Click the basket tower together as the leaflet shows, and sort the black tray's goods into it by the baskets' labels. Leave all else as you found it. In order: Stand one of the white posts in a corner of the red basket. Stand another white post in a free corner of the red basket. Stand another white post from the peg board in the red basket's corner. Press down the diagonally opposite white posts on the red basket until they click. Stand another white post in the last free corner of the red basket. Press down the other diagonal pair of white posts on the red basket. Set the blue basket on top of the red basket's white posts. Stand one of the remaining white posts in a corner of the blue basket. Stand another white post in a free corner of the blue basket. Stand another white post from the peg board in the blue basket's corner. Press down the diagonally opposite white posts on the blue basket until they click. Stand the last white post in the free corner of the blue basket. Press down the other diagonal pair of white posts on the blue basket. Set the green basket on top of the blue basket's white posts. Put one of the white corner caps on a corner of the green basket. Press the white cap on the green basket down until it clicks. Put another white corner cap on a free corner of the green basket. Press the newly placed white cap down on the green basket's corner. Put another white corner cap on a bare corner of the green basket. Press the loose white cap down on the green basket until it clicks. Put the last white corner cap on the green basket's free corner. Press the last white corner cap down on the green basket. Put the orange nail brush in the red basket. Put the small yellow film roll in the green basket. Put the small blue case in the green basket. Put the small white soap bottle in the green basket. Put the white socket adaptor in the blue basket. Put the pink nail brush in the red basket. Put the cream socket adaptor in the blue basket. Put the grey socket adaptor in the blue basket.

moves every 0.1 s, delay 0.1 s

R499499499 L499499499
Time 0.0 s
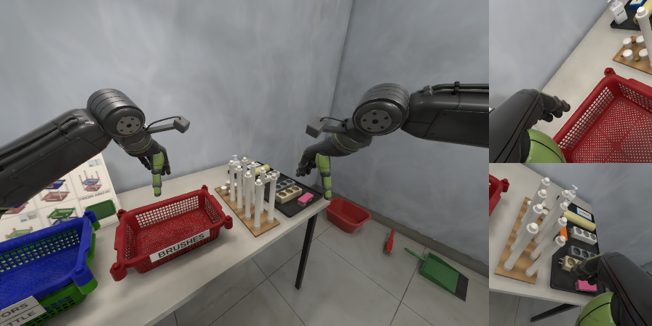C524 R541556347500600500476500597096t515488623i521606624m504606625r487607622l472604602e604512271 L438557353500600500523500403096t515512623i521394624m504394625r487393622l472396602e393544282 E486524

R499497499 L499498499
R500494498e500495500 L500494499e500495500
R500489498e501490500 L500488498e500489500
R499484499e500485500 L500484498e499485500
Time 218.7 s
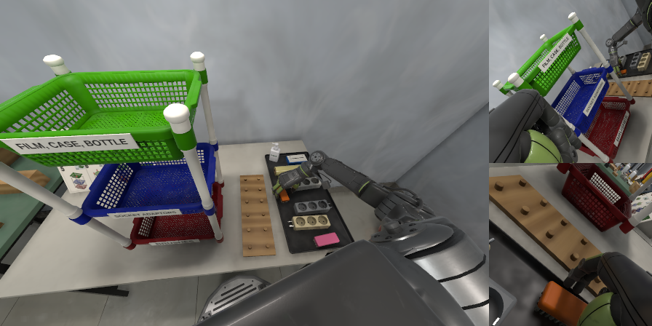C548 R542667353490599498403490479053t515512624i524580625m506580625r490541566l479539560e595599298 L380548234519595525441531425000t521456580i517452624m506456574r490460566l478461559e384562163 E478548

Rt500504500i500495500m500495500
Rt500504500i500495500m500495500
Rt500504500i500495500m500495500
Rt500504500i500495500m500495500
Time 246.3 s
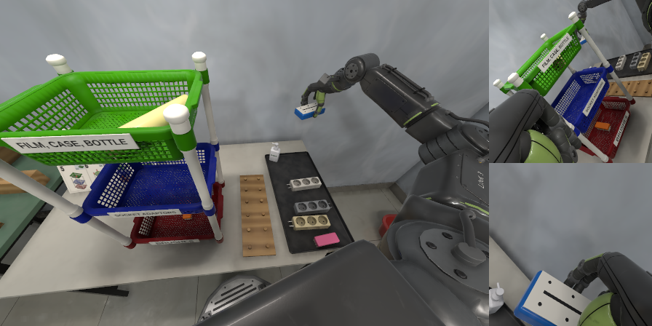C548 R562584404497600509461491592053t515509624i524577625m507577625r490542557l478541551e602557311 L380548234519595524441531425000t521456580i517452624m506456574r490460566l478461559e384562163 E478548

R478439487500489500500
R475440485500489500500
R471443482500489500500
R468446480500489500500
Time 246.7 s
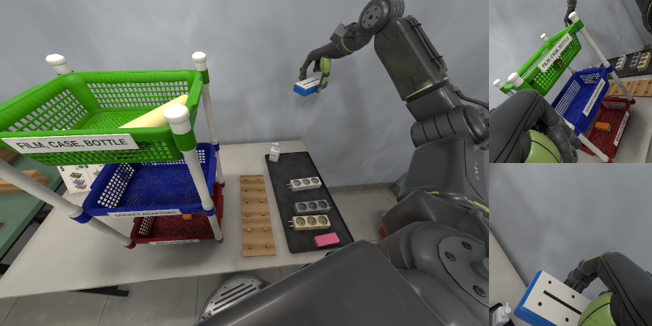C548 R552558399495600508446491584053t515509624i524577625m507577625r490542556l478542551e595550318 L380548234519595524441531425000t521456580i517452624m506456574r490460566l478461559e384562163 E478548

R463451477500489500500e478477513
R459455475500489500500e477474512
R456461473500490499500
R453466472500490500500
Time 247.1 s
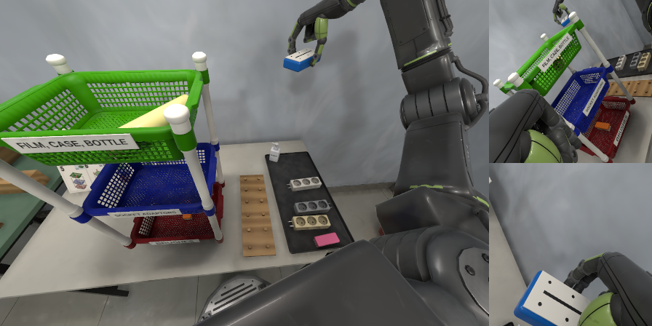C548 R536536389494600507433491574053t515509624i524577625m507577625r490542556l478542551e586541324 L380548234519595524441531425000t521456580i517452624m506456574r490460566l478461559e384562163 E478548

R450471470500489500500
R449475469500489500500
R447479468500489500500
R446482468499489500500e468484506
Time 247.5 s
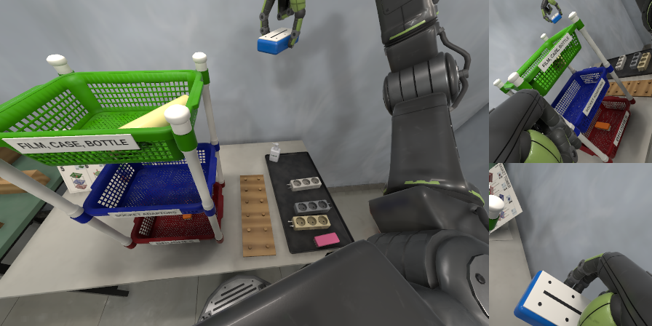C548 R513523376494600506422491562053t515509624i524577625m507577625r490542556l478542551e574533328 L380548234519595524441531425000t521456580i517452624m506456574r490460566l478461559e384562163 E478548

R446486467499489501500e470486504
R446490467500489501500
R446493467500488500500
R445495467500488500500
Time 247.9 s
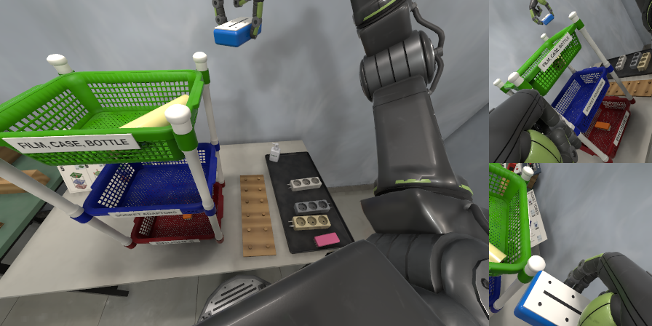C548 R489517362493600504412492548053t515509624i524577625m507577625r490542556l478542551e559526331 L380548234519595524441531425000t521456580i517452624m506456574r490460566l478461559e384562163 E478548

R445498467500489501500
R445501467500489501500e463493498
R446504467500489501500
R447506467500488501500
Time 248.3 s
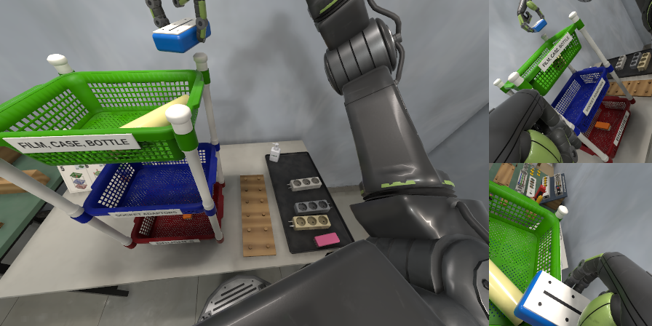C548 R463516348492600503405492531053t515509624i524577625m507577625r490542556l478542551e542523331 L380548234519595524441531425000t521456580i517452624m506456574r490460566l478461559e385562163 E478548

R447511470500487500500
R448514474500488500500
R453516482500490501500
R462516491500493501500
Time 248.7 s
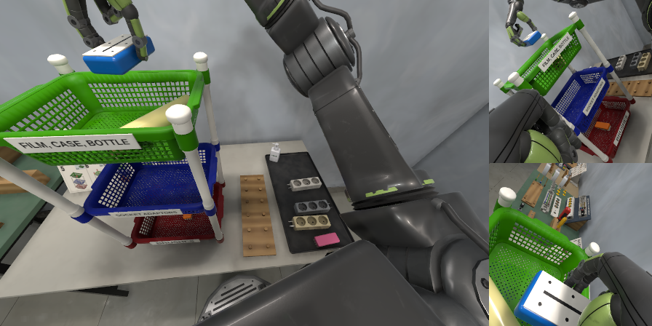C548 R439521335492600501401492513053t515509624i524577625m507577625r490542556l478542551e524523328 L381548234519595524441531425000t521456580i517452624m506456574r490460566l478461559e385562163 E478548

R480510498
R496502500
hold
R503498499
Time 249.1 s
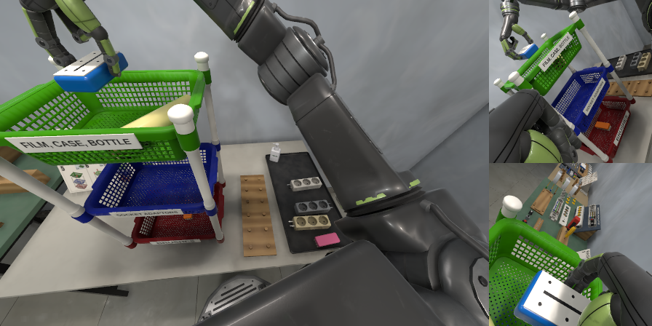C548 R428526333492600501401492507053t515509624i524577625m507577625r490542556l478542551e516525326 L381548235519595524441531425000t521456580i517452624m506456574r490460566l478461559e385562163 E478548

R501501498500499501500
R495517497499496503500e503514506
R490534498498494506500e505529512
R490543501498493507500e506539513
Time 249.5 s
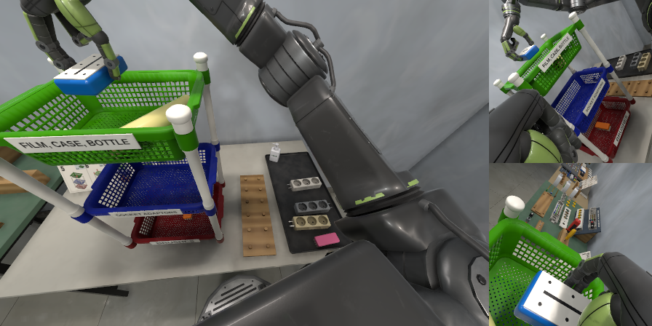C548 R426529332490599500401490504053t515509624i524577625m507577625r490542556l478542551e516528327 L381548235519595525441531425000t521456580i517452624m506456574r490460566l478461559e385562164 E478548

R493544502499493507500t500518499r499501500e505541511
R497537501499494506500e507534509
R500526499499496504500
R501513498500498502500
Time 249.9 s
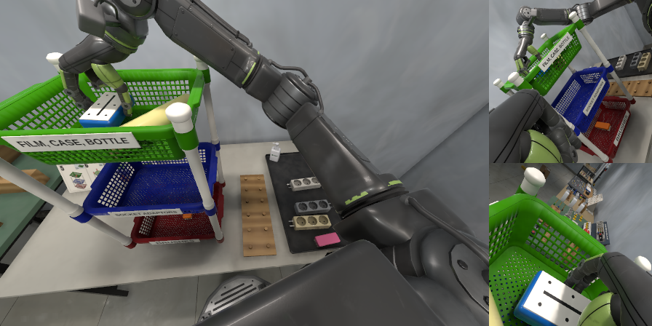C548 R422548333480598497402480495053t515508625i524577625m507577625r490543556l478542551e520544332 L381548234519595524441531425000t521456580i517452624m506456574r490460566l478461559e385562163 E478548

hold
hold
R502498499
R502499500t500514499i500494499m499493498
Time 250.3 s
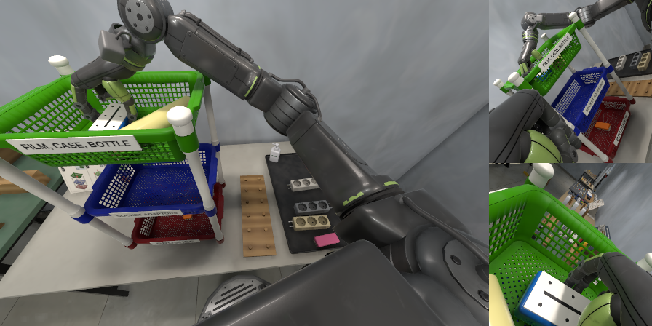C548 R422552332479598496403478493053t515508625i524576625m507577625r489543556l478542551e520548333 L381549234519595524441531425000t521456580i517452624m506456574r490460566l478461559e385562163 E478548

Rt500505500i500498500m500498500
R502498500t500499500i500501500m500501500
Rt500497500i500503500m500503500
Rt500495500i500505500m500505500
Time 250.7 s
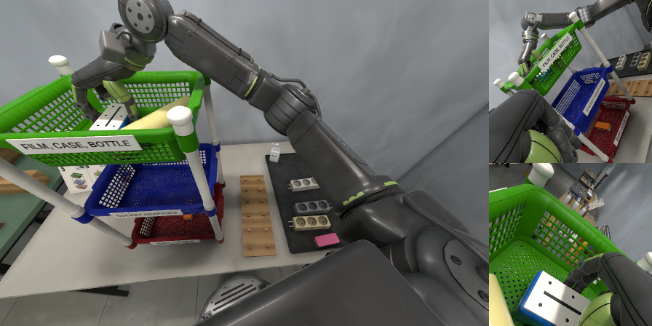C548 R422552333479598496403479493055t515507625i524577625m506578626r489543556l478542551e521548333 L381549234519595524441531425000t521456580i517452624m506456574r490460566l478461559e385562163 E478548

R502497499t500489500i500515500m500516500r500499502l501498502
R502493499t500493500i500513500m500513500r500498506l500499503
R502483499t500499500r500499504l501498506
R502473500500501500500t500504500i500502500l500499503
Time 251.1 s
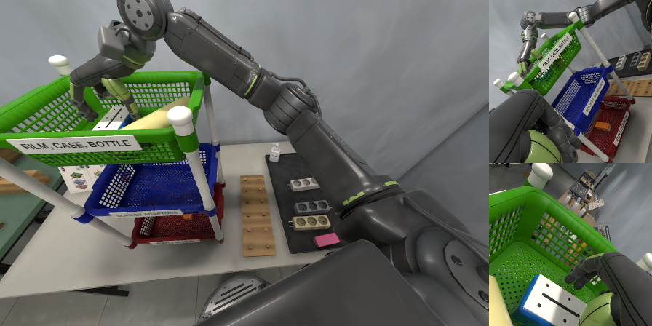C548 R422551333479598496403479493078t515498625i524590626m506591626r490542559l478541553e520547333 L381549234519595524441531425000t521456580i517452624m506456574r490460566l478461559e385562163 E478548

R505461501500504500500r500500502l501498503
R511454503500509500500l501499503
R525454509500515500500m500499500r500500502
R540460517500519500500r500500502
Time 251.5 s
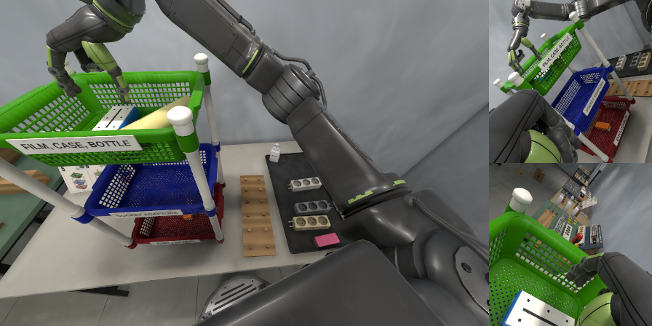C548 R424536334479598497402479500076t515502625i524592626m506593626r490541562l479539557e519537331 L381549234519595524441531425000t521456580i517452624m506456574r490460566l478461559e385562163 E478548

R550468523500520499500r500500502l500500501e536479502
R554477526500520499500l500500501e539484502
R555486528500520499500r500500501e540492502
R554493529500519500500r500499501e541497502
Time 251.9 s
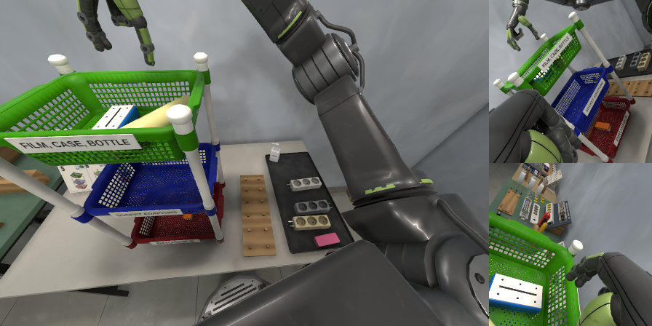C548 R444521343479598503406479529076t515502625i524592626m506592626r490541565l479539559e534528332 L381548235519595525441531425000t521456580i517452624m506456574r490460566l478461559e385562163 E478548

R553504530500519500500e540505503
R551514531500520499500r500499501e539511502
R546525532500520499500
R542533531500519499500
